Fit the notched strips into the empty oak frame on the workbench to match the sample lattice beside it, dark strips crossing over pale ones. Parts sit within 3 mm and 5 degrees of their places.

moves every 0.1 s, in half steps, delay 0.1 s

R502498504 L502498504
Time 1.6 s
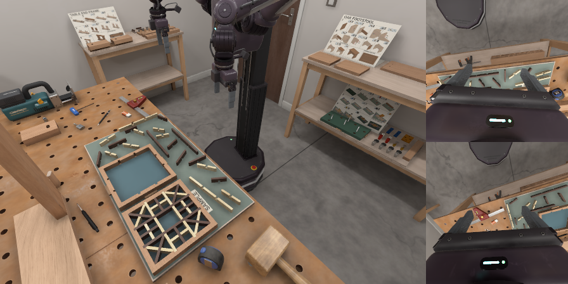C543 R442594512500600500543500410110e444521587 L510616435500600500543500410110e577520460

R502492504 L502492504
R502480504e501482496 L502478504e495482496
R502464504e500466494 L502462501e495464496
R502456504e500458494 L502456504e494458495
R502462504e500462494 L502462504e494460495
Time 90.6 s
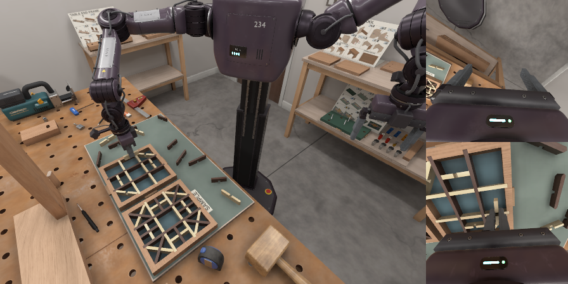C543 R414662403500600500440500580007e411557468 L613606361500600500593500462110e646510425

hold
R499500502500498500500
hold
hold
R502502501498500499500
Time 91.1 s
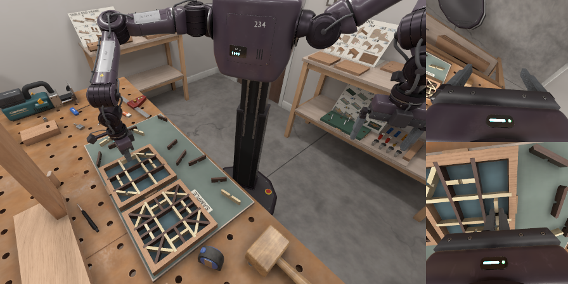C543 R413663402500600500438500578007e411558466 L613606362500600500593500462110e646510425

R502504501
R500504503
R500504503
R500506503
R502508501
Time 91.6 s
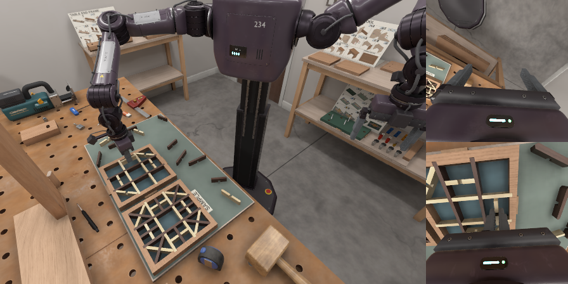C543 R413664401501600500438501578007e411558466 L613606361500600500593500462110e646510425

hold
hold
R500498503
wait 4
R503498503
hold
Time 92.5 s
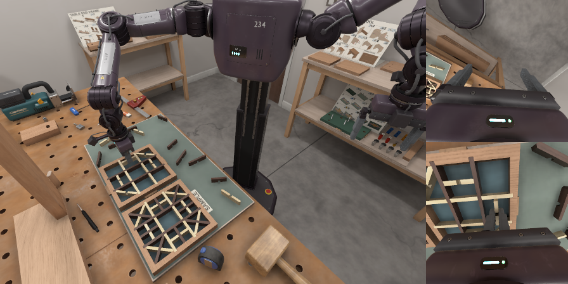C543 R413666401501600500438501578007e411559466 L613606361500600500593500462110e646510425

hold
hold
R500504503
R499510502
R499514502499500502500
R502514501
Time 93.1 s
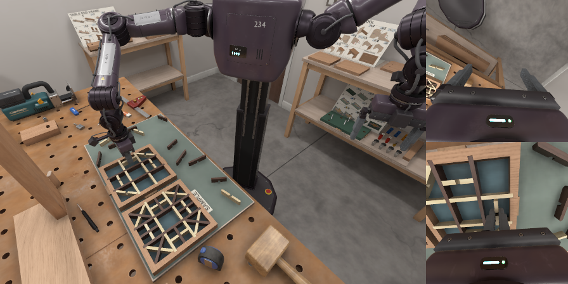C543 R413667402501600500438501578007e412559466 L613606362500600500593500462110e646510425

R502512501
R500508503
hold
R500502503
hold
hold
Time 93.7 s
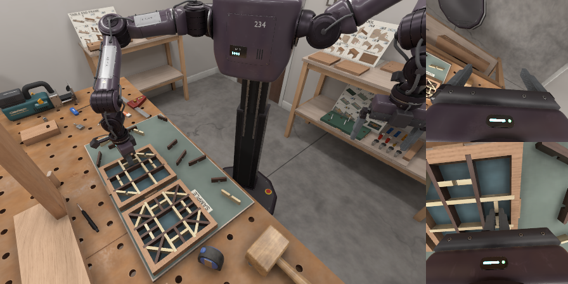C543 R413669401500600499438501578007e412560465 L613606362500600500593500462110e646510425

R500502503500500500510
R500502503500500500507
hold
hold
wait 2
R500494503
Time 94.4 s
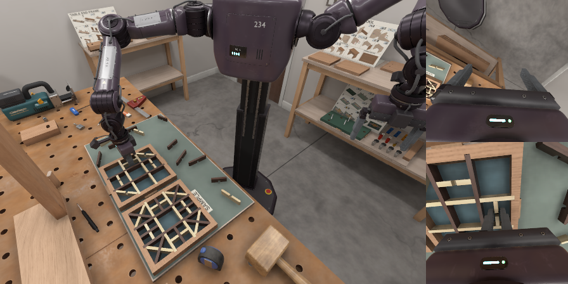C543 R413670402500600500438501578014e412560465 L613606361500600500593500462110e646510425

R500488503
R502482501
R502478501
R495478509500498500506
R483478520500494500500
